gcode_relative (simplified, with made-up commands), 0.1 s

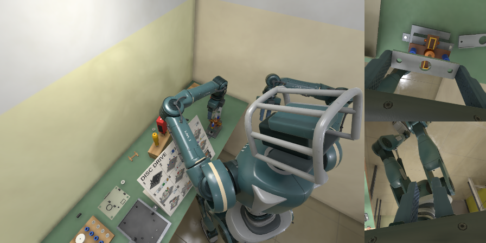R 321 -235 195, -46 18 -87, -36 -93 0, 20. L 460 4 188, 0 0 -100, 61 -79 0, 91. Base. Camera -100 368 958, 57 -18 -80, -31 -95 -1

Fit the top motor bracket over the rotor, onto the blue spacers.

T2 G91 G1 X-1.4 Y-5.0 Z-5.4 A0.1 B0.1 C0.2 S81.4
